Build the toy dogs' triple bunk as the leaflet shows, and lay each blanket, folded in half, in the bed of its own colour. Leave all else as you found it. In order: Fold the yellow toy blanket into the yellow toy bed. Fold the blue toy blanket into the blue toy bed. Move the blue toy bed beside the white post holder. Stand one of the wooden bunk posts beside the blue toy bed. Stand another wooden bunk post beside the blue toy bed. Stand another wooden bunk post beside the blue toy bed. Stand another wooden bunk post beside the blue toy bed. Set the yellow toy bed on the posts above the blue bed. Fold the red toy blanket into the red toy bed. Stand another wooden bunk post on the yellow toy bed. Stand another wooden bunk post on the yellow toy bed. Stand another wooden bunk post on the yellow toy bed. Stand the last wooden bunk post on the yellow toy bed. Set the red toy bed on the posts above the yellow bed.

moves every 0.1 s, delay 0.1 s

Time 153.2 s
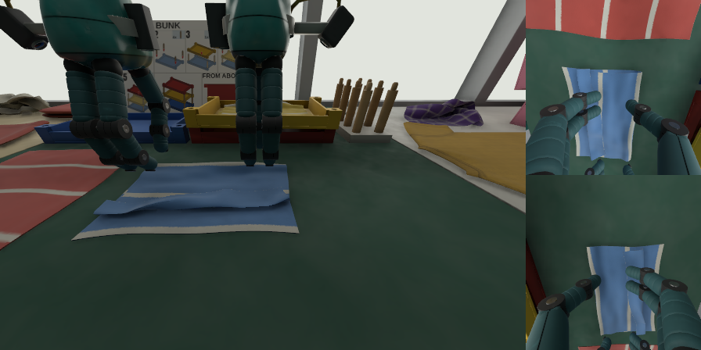C532 R500522304500600500499500400034t500474645i512525646m488525646e575462304 L466522304500600500501500600034t500526646i512475647m488475646e394453290 E500532

R498506516 L503505518
R498508512 L502508515
R498506507 L501506509
L500502502
hold
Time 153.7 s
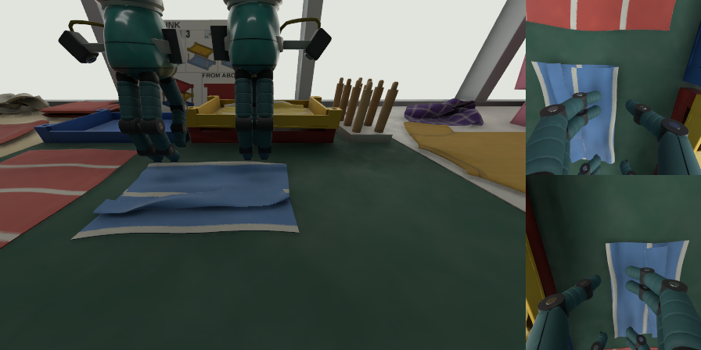C532 R499525312500600500499500400034t500474645i512525646m488525646e573464304 L468525313500600500501500600034t500526646i512475647m488475646e397454292 E500532

hold
R501503500 L500503500
R500506499 L500506500
R500508499 L500507500
R500508499 L500507500
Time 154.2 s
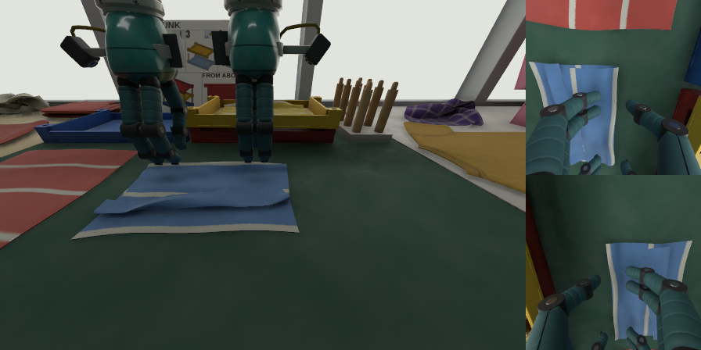C532 R499526312500600500499500400034t500474645i512525646m488525646e573464304 L468526313500600500501500600034t500526646i512475647m488475646e397455292 E500532

R500509499 L500508499
R500509499 L500508499
R500508499 L500508500
R500506499 L500507500
R500504500
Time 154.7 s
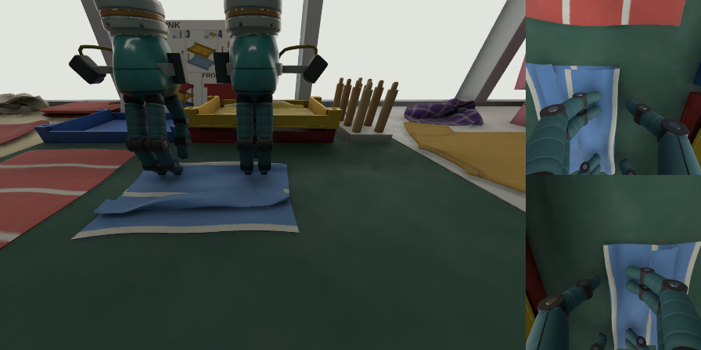C532 R499531311500600500499500400034t500474645i512525646m488525646e573467304 L468530312500600501501499600034t500526646i512475647m488475646e397457293 E500532

hold
R500500500
hold
Rt500504500i500497500m500496500 Lt500495500i500504500m500504500
Rt500505500i500496500m500495500 Li500505500
Rm500495500 Lt500495500m500505500
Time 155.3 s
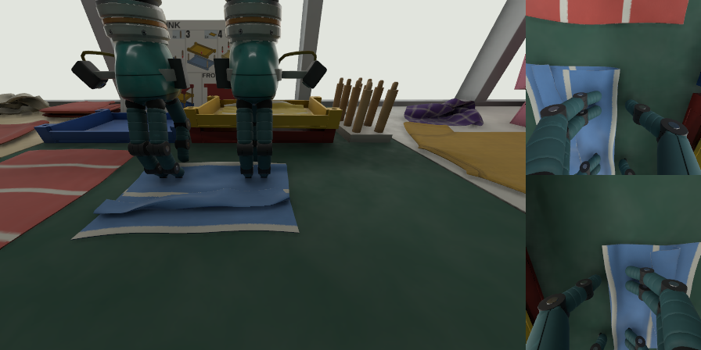C532 R499532311500600500499500400031t500476645i512524646m488523647e573468304 L468531312500600501501499600030t500524646i512477647m488477646e397458293 E500532

Rt500505500i500496500m500495500 Lt500495500i500505500m500505500
Rt500505500i500496500m500495500 Lt500495500i500505500m500505500
Rt500505500i500496500m500495500 Lt500495500i500505500m500505500
Rt500505500i500496500m500495500 Lt500495500i500505500m500505500
Rt500505500i500496500m500495500 Lt500495500i500505500m500505500
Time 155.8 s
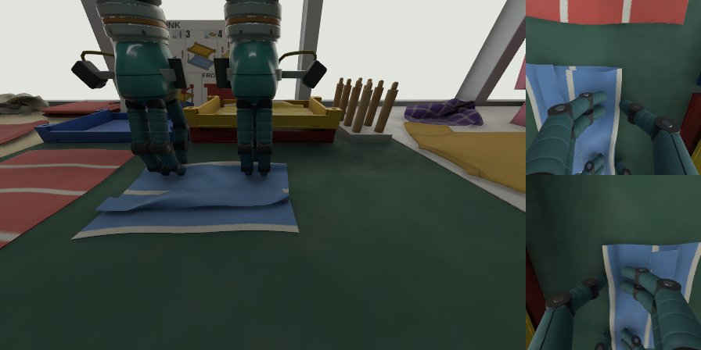C532 R499532311500600500499500400017t500483645i512518646m488516647e573468304 L468531312500600501501499600015t500516646i512484647m488484646e397458293 E500532

Rt500505500i500496500m500495500 Lt500495500i500505500m500505500
Rt500505500i500496500m500495500 Lt500495500i500505500m500505500
Rt500505500i500496500m500495500 Lt500495500i500505500m500505500
Rt500505500i500496500m500495500 Lt500494500i500505500m500505500
Rt500505500i500496500m500495500 Lt500494500i500505500m500505500
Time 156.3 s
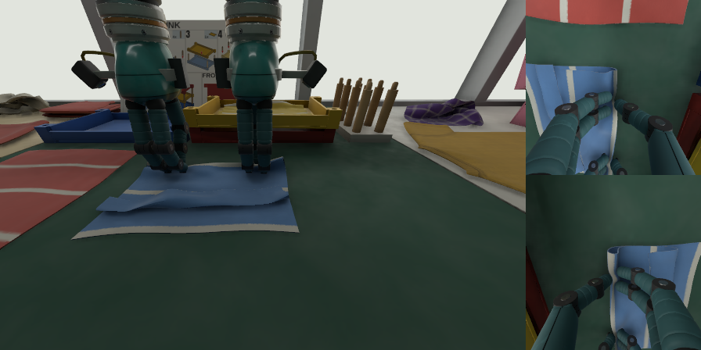C532 R499532311500600500499500400003t500491645i512513646m488509647e573468304 L468531312500600501501499600001t500509646i512490647m488491647e397458293 E500532

Rt500505500i500496500m500494500 Lt500494500i500506500m500505500
Rt500506499i500495500m500493499 Lt500494500i500506500m500505500
Rt500507499i500495500m500492499 Lt500497499i500507499m500506500
Rt500502499i500495500m500497498 Lt500494497i500505498m500502499
Ri500494500 Lt500490496i500508497m500505498
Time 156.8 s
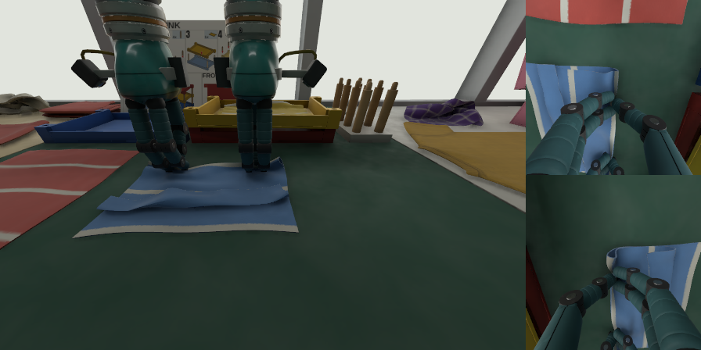C532 R499532311500600500499500400000t500494647i512508647m488507649e573467304 L468531312500600501501499600000t500507648i512493648m488497647e397458293 E500532

Ri500494499m500498498 Lt500487494i500510495m500506496
Rt500502499i500498499m500497499 Li500510496
Rt500506498i500496498m500494498 Lm500505498
Rt500509496i500494497m500492497
Rt500510496i500493497
hold
hold
Rm500492497
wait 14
R500498500 L500499500
R500495500 L500497500
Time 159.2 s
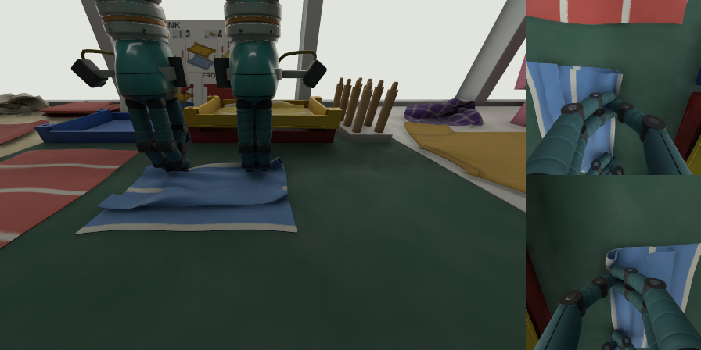C532 R499532311500600500499500400000t500494646i512505647m488506647e573467304 L468531313500600501500499600000t500504646i512494648m488499646e397458293 E500532

R500493500 L500495500
R500493500 L500494499
R500493500 L500494500
R500493500 L500493501
R500494500 L500494501
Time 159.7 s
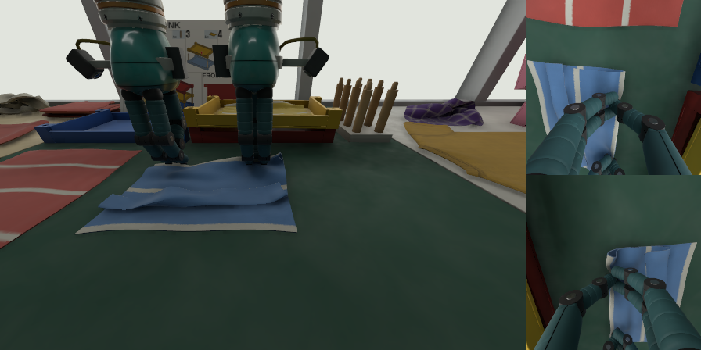C532 R499528311500600500499500400000t500495646i512505647m488506647e573466304 L468528312500600501501499600000t500502646i512499646m488498646e397456293 E500532

R500495500 L500495500
R500497500
Lt500503500i500497500m500498500
hold
Li500498500
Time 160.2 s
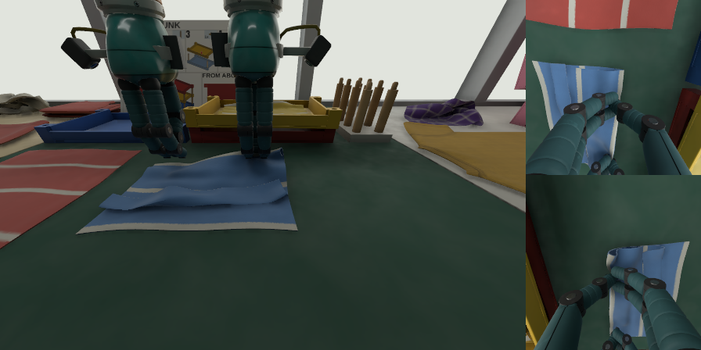C532 R499526311500600500499500400000t500495646i512505647m488506647e573464304 L468526312500600501501499600000t500503646i512498646m488498646e397455292 E500532

Lt500500499i500499500
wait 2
Lm500500501
Lm500499500
Lt500507500i500492501m500492501
Lt500517501i500482502m500482502
Lt500522501i500480501m500480501
Li500483500m500483500
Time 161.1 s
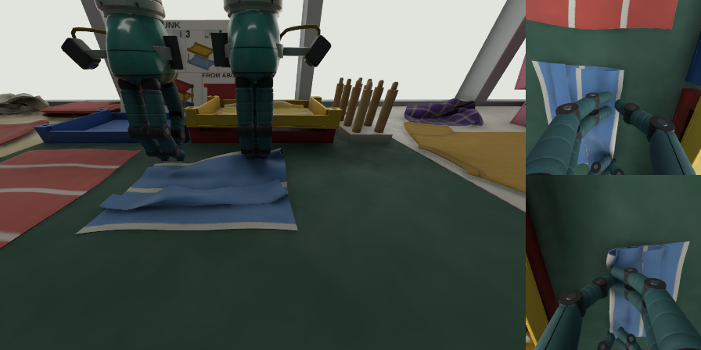C532 R499526311500600500499500400000t500495646i512505647m488506647e573465304 L468526312500600501501499600010t500515645i512487647m488487647e397455292 E500532

hold
Li500495500m500495500
hold
Lt500499500i500501500m500501500
Lt500499500i500501500m500501500
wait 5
Li500499500
hold
hold
R500497499 L500498500
R499493499 L500495499
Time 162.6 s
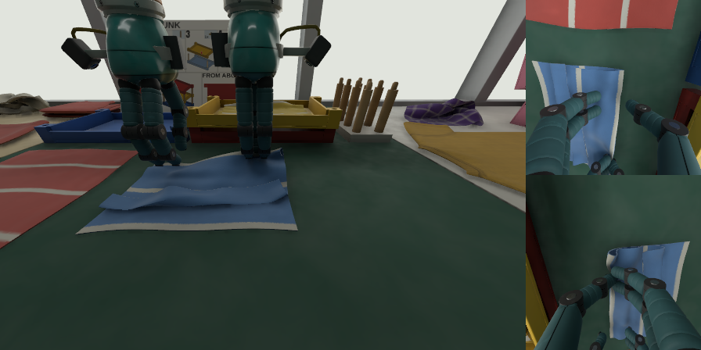C532 R499526311500600500499500400000t500495646i512505647m488506647e573465304 L468526312500600501501499600034t500526646i512475647m488475647e397455292 E500532

R499491499 L500494499
R499491499 L501494499
R499490499 L501494500
R499490499 L501494500
R499490499 L501494499
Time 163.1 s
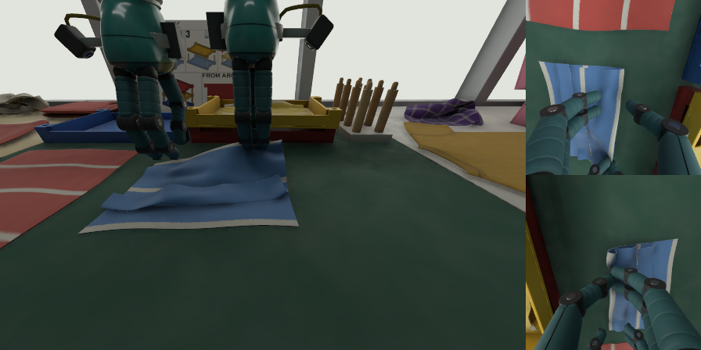C532 R499522310500600500499500400000t500495646i512505647m488506647e573462304 L468523312500600501501499600034t500526646i512475647m488475647e397454292 E500532

R499490499 L501494499
R499490499 L501494499
R499491500 L501494499
R500492500 L501494499
R500493499 L500495500
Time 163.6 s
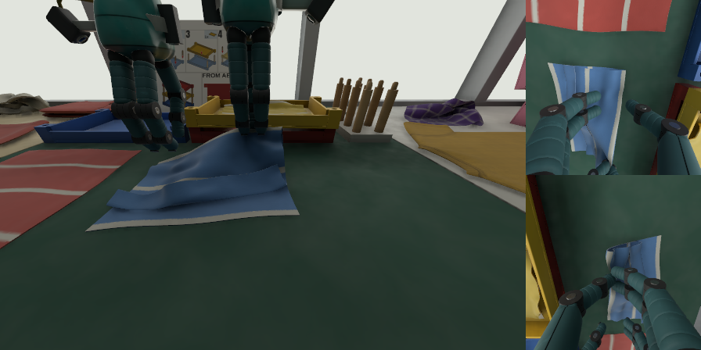C532 R498516310500600500499500400000t500495646i512505647m488506647e572459304 L469520312500600501501499600034t500526646i512475647m488475647e397452292 E500532

L500498500
hold
R500500500
L500500500
L501500500500501500500
L504503502500502500500
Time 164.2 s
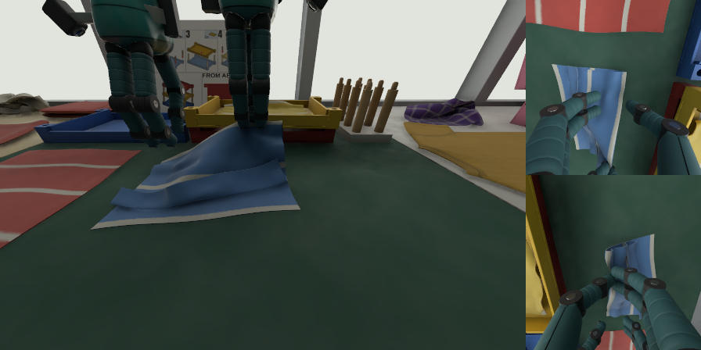C532 R498514310500600500499500400000t500495646i512505647m488506647e572458304 L469518311500600501501499600034t500526646i512475647m488475647e397452292 E500532

L506506505500502500500e508501505
L507508505500503500500e508501505
L507509505500504500500
L505511503500503500500
L502511501500502500500
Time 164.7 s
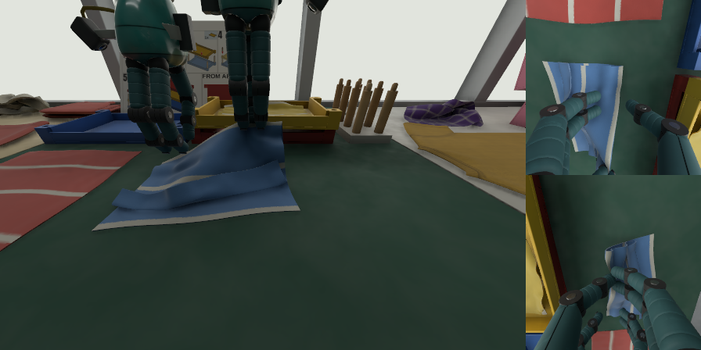C532 R498513306500600500500500400000t500495646i512505647m488506647e572457301 L472521310500600500505500600034t500526646i512475647m488475647e401452290 E500532

L501511500
L500512500
L500512500
L500510500
L500506500
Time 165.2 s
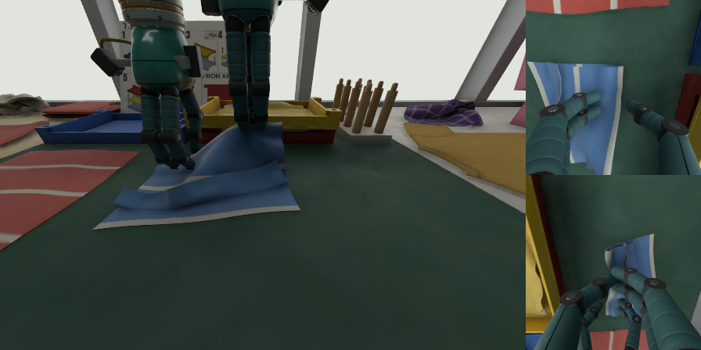C532 R498514306500600500500500400000t500495646i512505647m488506647e572457301 L473527310500600500506500600034t500526646i512475647m488475647e402456291 E500532

hold
hold
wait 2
Lt500495500i500505500m500505500
hold
Lt500495500i500505500m500505500
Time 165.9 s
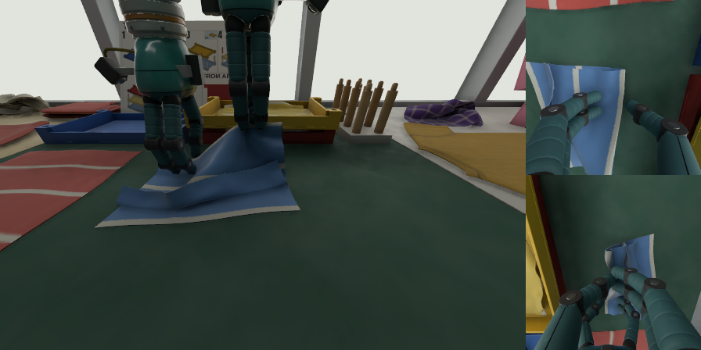C532 R498514306500600500500500400000t500495646i512505647m488506647e572457301 L473529310500600500506500600029t500524646i512477647m488477647e402457291 E500532

Lt500495500i500505500m500505500
Lt500495500i500505500m500505500
Lt500495500i500505500m500505500
Lt500495500i500505500m500505500
Lt500495500i500505500m500505500
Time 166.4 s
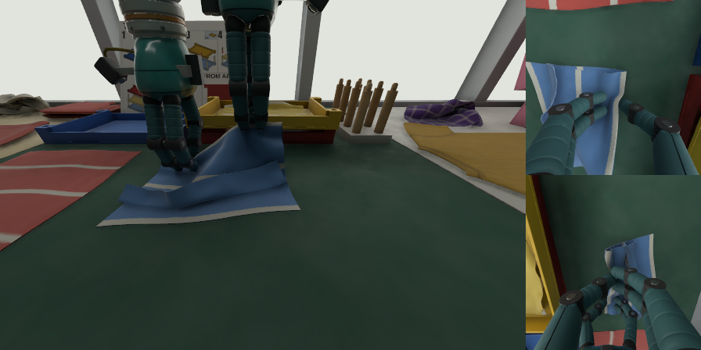C532 R498514306500600500500500400000t500495646i512505647m488506647e572457301 L473529310500600500506500600015t500516646i512484647m488484647e402457291 E500532

Lt500495500i500505500m500505500
Lt500495500i500505500m500505500
Lt500495500i500505500m500506500
Lt500494500i500506500m500506500
Lt500494500i500506500m500506500
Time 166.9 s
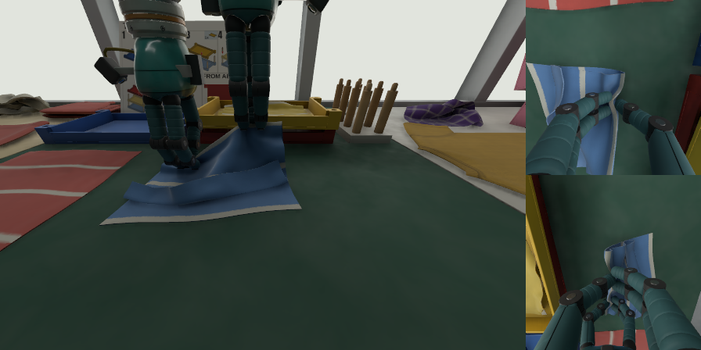C532 R498514306500600500500500400000t500495646i512505647m488506647e572457301 L473529310500600500506500600002t500510646i512491647m488490647e402457291 E500532

Lt500494499i500506499m500507499
Lt500497499i500506500m500508499
Lt500495498i500504499m500506498
Lt500491496i500506497m500507496
Lt500487495i500508496m500509496
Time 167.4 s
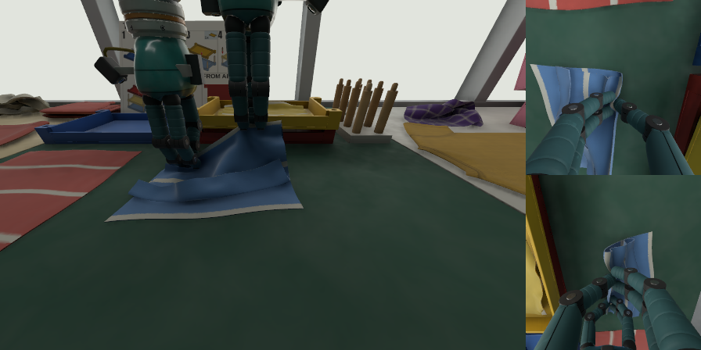C532 R498514306500600500500500400000t500495646i512505647m488506647e572457301 L473529310500600500506500600000t500509647i512495648m488494648e402457291 E500532

Lm500509496
Lt500488495
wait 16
R500499501 L499493499
R501497501 L497485499500499500500
R501495501 L497480499
R500494501 L497478498500499500500
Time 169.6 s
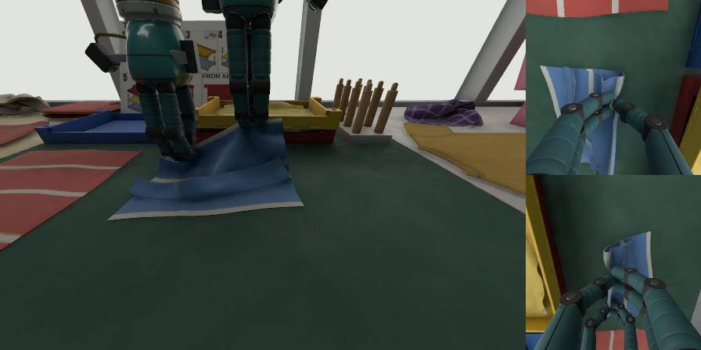C532 R498513306500600500500500400000t500495646i512505647m488506647e573457301 L472524310500600500505500600000t500507647i512494648m488494648e401455290 E500532

R500493502 L497477499500498500500
R500491502 L498476500
R500489502501500500500 L498475500501499500500
R500487503502500500500 L498475500502499500500
R500485503503500500500 L498475500502499500500e497484495
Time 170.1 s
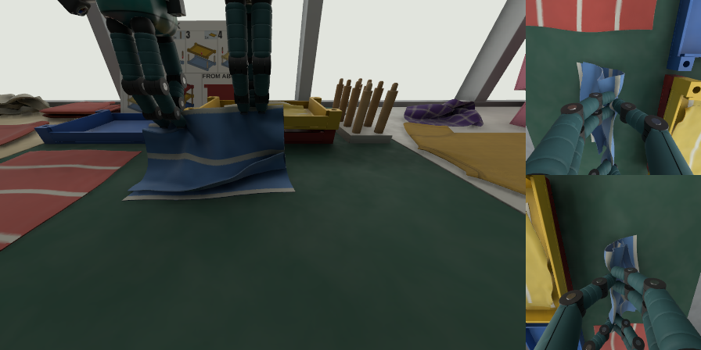C532 R498508307500600501500501400000t500495646i512505647m488506647e573454301 L471511309500600502503498600000t500507647i512494648m488494648e399449288 E500532

R499482503503500500500 L498475501502499500500
R499480503502500500500 L498475502503499500500
R500479504502500500500 L498475502502499500500
R500477504502500500500 L499477503502499500500
R499477504502500500500 L500478503502499500500
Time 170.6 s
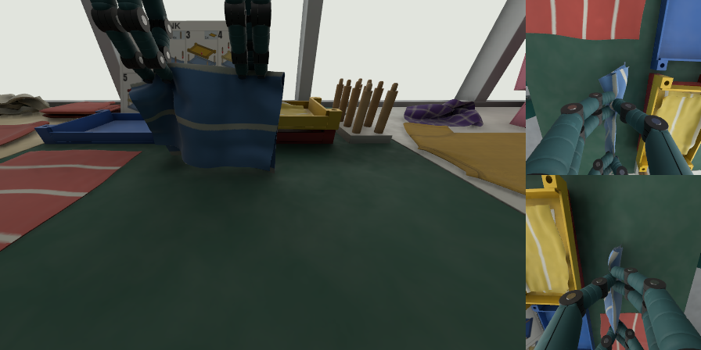C532 R498497310500600506500506400000t500495646i512505647m488506647e572448300 L469497310500600506501494600000t500507647i512494648m488494648e397441285 E500532

R499478504502500500500 L500480503502499500500
R499480503502500500500 L499483503
R500488502 L500489502501500500500
hold
R500500500
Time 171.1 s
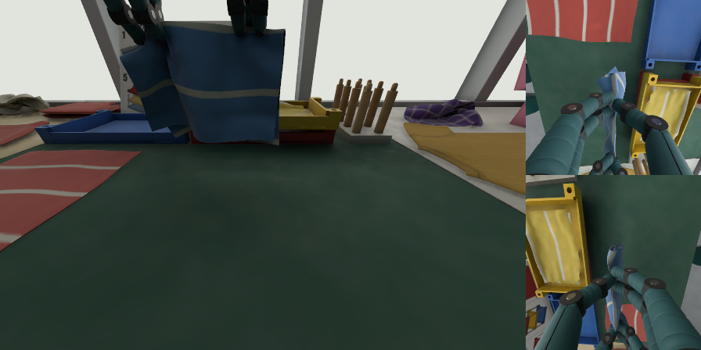C532 R498488311500600509500509400000t500495646i512505647m488506647e571442300 L469489311500600509500491600000t500507647i512494648m488494648e398437284 E500532

hold
hold
hold
hold
hold
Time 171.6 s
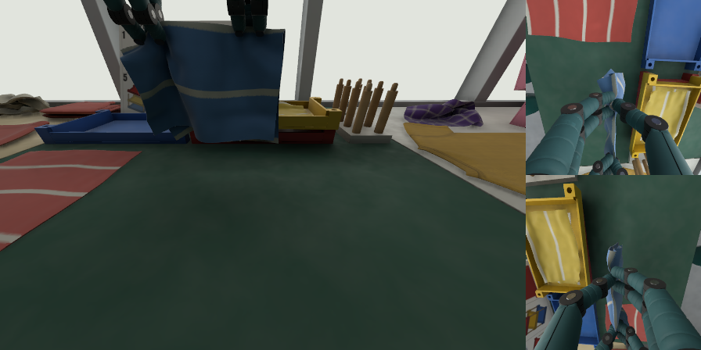C532 R498488311500600509500509400000t500495646i512505647m488506647e571442299 L469489311500600509500491600000t500507647i512494648m488494648e398437284 E500532

hold
hold
hold
hold
hold
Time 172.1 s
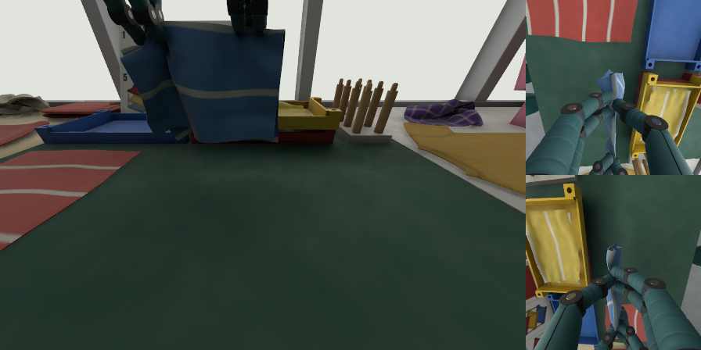C532 R498488311500600509500509400000t500495646i512505647m488506647e571442299 L469489311500600509500491600000t500507647i512494648m488494648e398437284 E500532

hold
hold
hold
hold
hold
hold
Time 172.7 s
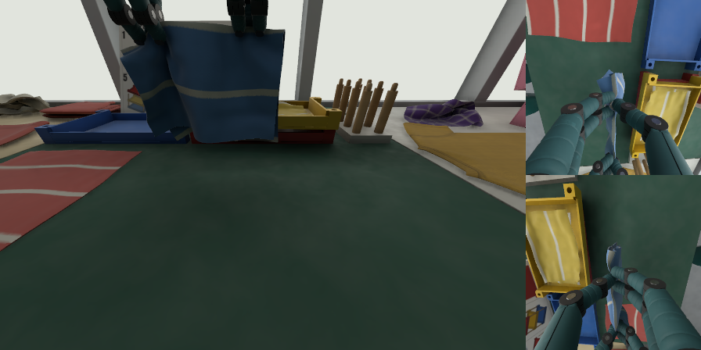C532 R498488311500600509500509400000t500495646i512505647m488506647e571442299 L469489311500600509500491600000t500507647i512494648m488494648e398437284 E500532

hold
hold
hold
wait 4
B500501500
B500504500
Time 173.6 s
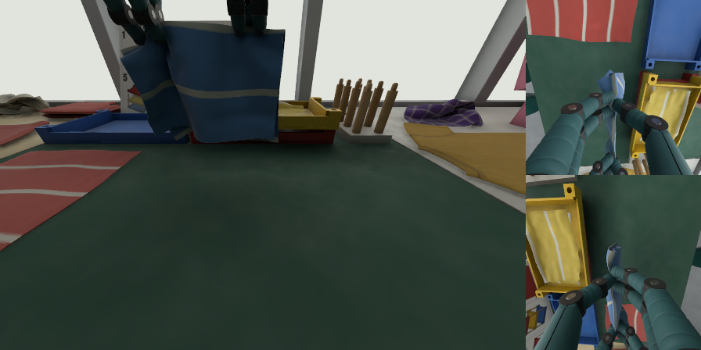C532 R498488311500600509500509400000t500495646i512505647m488506647e571442299 L469489311500600509500491600000t500507647i512494648m488494648e398437284 E500532

B500509500
B500514500
B500519500
B500523501
L499500500 B499526501
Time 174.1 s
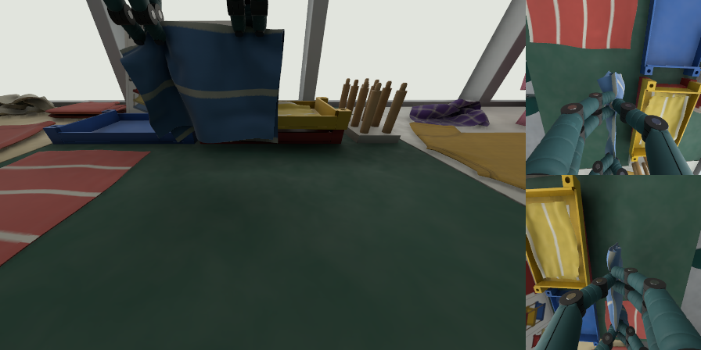C532 R496489316500600509501509400000t500495646i512505647m488506647e569443304 L468490316500600509500491600000t500507647i512494648m488494648e396438289 E500532

B499529500
B500532500
B500534501
B499535501
B499536501
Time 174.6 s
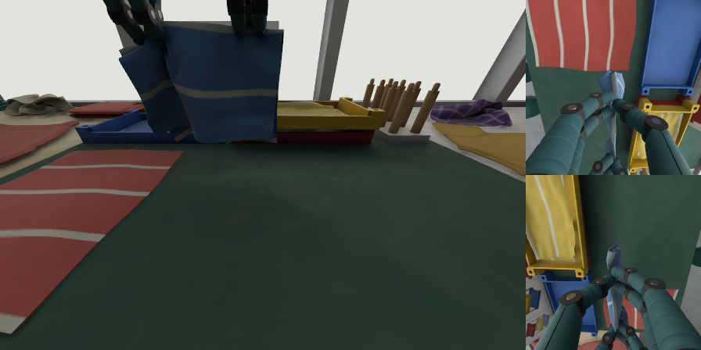C532 R495485313500600509501509400000t500495646i512505647m488506647e568439302 L466485313500600509500491600000t500507647i512494648m488494648e395434286 E500532

B500537500
B500536500
B500535501
B499533501
B499531500
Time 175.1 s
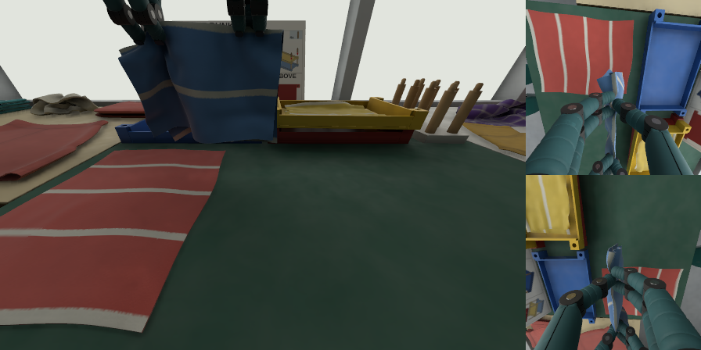C532 R496490312500600509500509400000t500495646i512505647m488506647e569445299 L467491312500600509501491600000t500507647i512494648m488494648e395439285 E500532

B500528500
B500525501
B500521501
B500517500
B500513500
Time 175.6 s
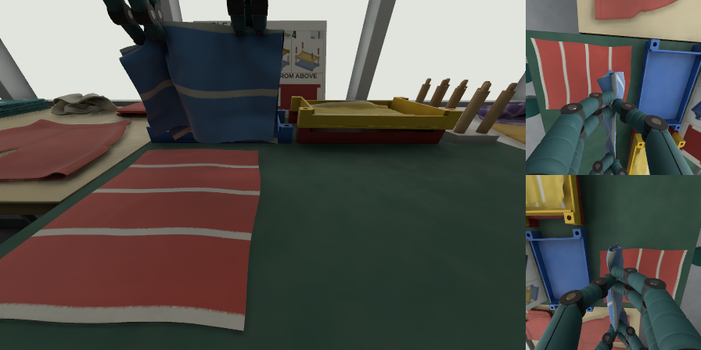C532 R497487316500600509500509400000t500495646i512505647m488506647e570442304 L468488316500600509501491600000t500507647i512494648m488494648e397436289 E500532

B499508500
hold
hold
hold
hold
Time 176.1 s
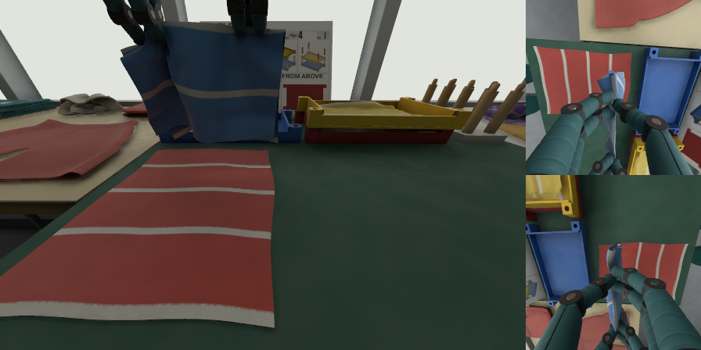C531 R497488315500600509501509400000t500495646i512505647m488506647e570442304 L468488315500600509500491600000t500507647i512494648m488494648e397437288 E500532

hold
hold
hold
hold
hold
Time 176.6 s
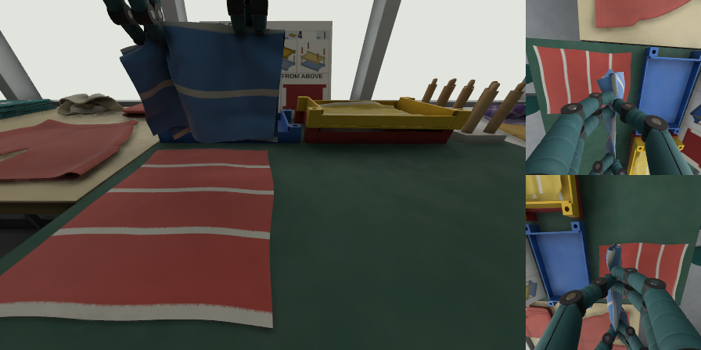C531 R496488315500600509501509400000t500495646i512505647m488506647e570442304 L468488315500600509500491600000t500507647i512494648m488494648e396437288 E500532

hold
hold
R500499504502500500500 L500500504499500502500
R501499508503500500500 L501500508498500504500
R501499510504500500500 L502500511498500504500
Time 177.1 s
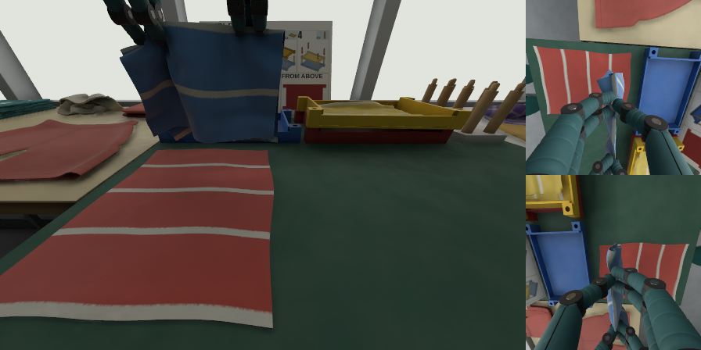C531 R496488316500599510501510401000t500495646i512505647m488506647e570442304 L468489316499600509500491600000t500507647i512494648m488494648e397437288 E500532

R501499510504500500500 L501500511498499504500
R501498511505500500500 L501500512497499505500
R501498512505500500500 L501500513497500506500
R501498512505500500500 L501500513498500506500
R501498512505501500500 L501500513498500506500
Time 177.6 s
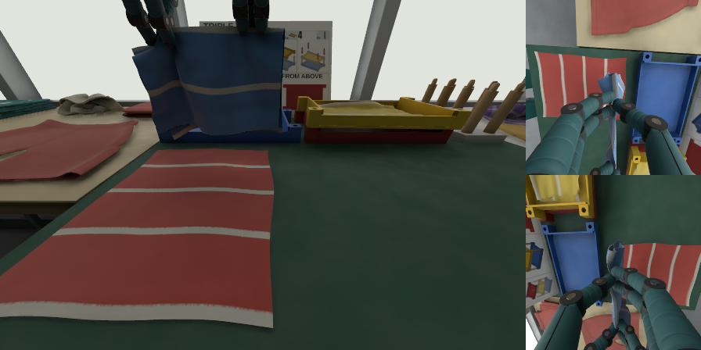C531 R497487322500598518501518402000t500495646i512505647m488506647e570441304 L468489322490599503500497600000t500507647i512494648m488494648e405437293 E500532

R501498512506501500500 L501500513497500506500
R501499512506500500500 L501500513497499505500
R501499511505500500500 L501500512498499505500e516495505
R501498511504500500500 L501500511498500505500e516493504
R501499510504500500500 L502500510498500504500e516494504
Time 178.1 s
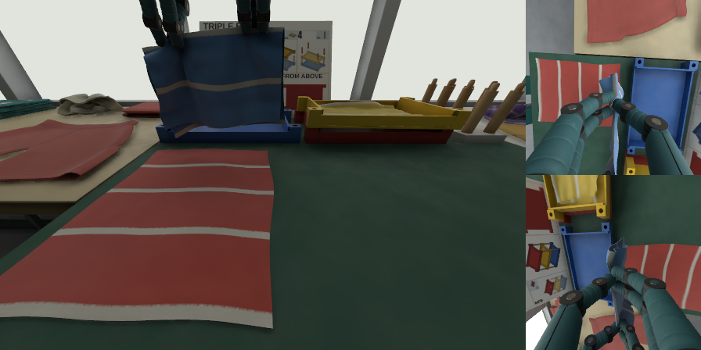C531 R497486329500596528500528404000t500495646i512505647m488506647e570440303 L468489329479598497499502600000t500507647i512494648m488494648e413436297 E500532

R501500508504500500500 L501501509498500504500e513496503
R501499504 Le507496501
R500499501 L500500501
hold
hold
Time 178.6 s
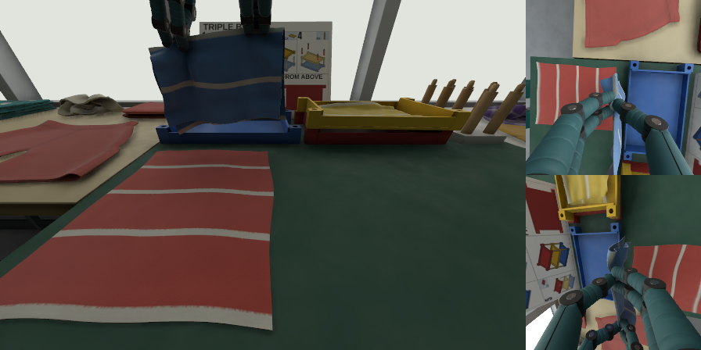C531 R498486332500595533500533405000t500495646i512505647m488506647e571440303 L469489332474596495499505600000t500507647i512494648m488494648e419434298 E500532

hold
hold
hold
hold
hold
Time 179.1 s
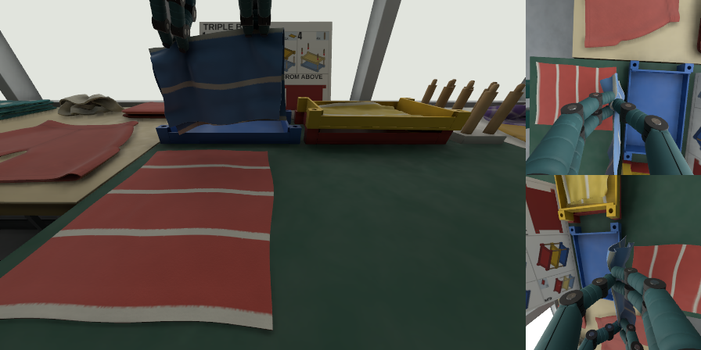C531 R498486332500595533500533405000t500495646i512505647m488506647e571440303 L469489332474596495499505600000t500507647i512494648m488494648e419434298 E500532

hold
hold
hold
hold
hold
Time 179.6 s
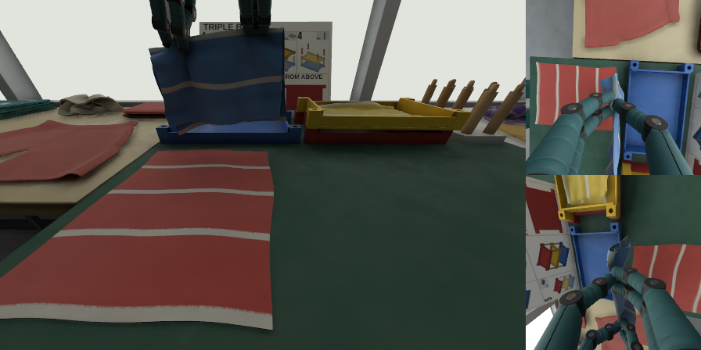C531 R498486332500595533500533405000t500495646i512505647m488506647e571440303 L469489332474597495499505600000t500507647i512494648m488494648e419434298 E500532

hold
hold
hold
hold
hold
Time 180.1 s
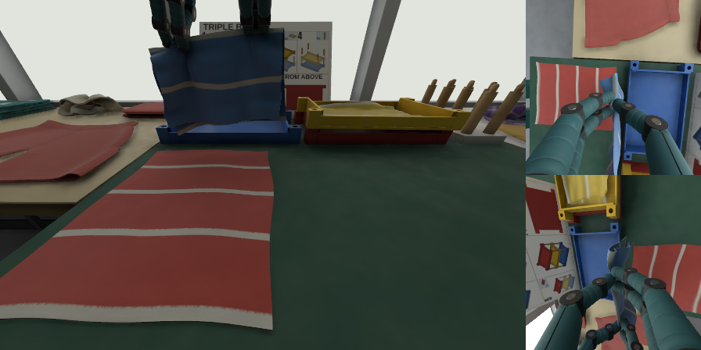C531 R498486332500595533500533405000t500495646i512505647m488506647e571440303 L469489332474597495499505600000t500507647i512494648m488494648e419434298 E500532

hold
hold
hold
hold
hold
R499506502 L498505503
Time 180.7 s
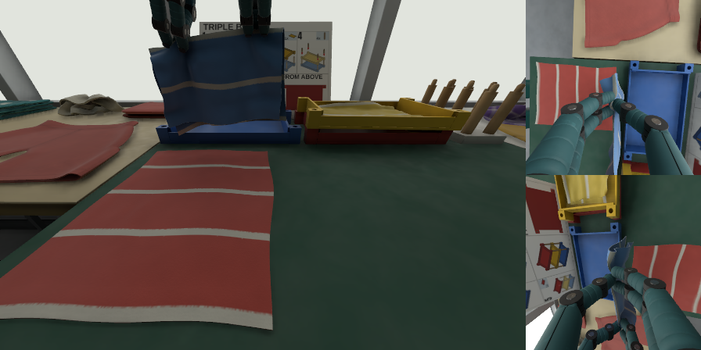C531 R498486332500595533500533405000t500495646i512505647m488506647e571440303 L469489332474597495499505600000t500507647i512494648m488494648e419434298 E500532

R497512505 L496510505
R496515507 L496512507501500500500
R497514509 L497512509
R499513511 L498511511
R500512513 L499510513501501500500
